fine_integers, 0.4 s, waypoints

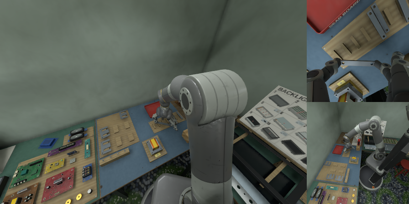R 503 189 70, 1 -2 -100, -6 -100 2, 89, tips 0 -58 176, 30 102 174, 0 55 178, -30 103 173. Base. Camera 22 173 735, 72 14 -68, 20 -98 0
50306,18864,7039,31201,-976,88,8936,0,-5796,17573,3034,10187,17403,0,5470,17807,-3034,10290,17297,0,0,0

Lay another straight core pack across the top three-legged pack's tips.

43301,21568,10102,29285,10888,210,7502,0,-3444,17373,3034,10821,16954,0,2007,17248,-3034,9596,17561,-6,1,3
